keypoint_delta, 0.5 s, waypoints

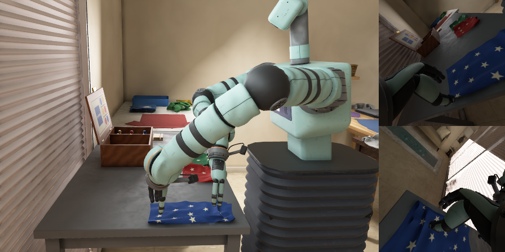R 100 414 810, 1 100 0, -19 0 -98, 44, tips 13 11 104, 18 68 105, 3 68 105. L -76 416 769, -1 99 12, 36 11 -93, 44, tips 13 -11 104, 18 -68 106, 3 -67 106. Base. Camera 478, 1 24 97, 100 -3 0

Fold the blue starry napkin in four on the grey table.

R457491572531502442475490482t500500500i500500500m500500500 L544489501522498539473499490t500500500i500500500m500500500 B500500500
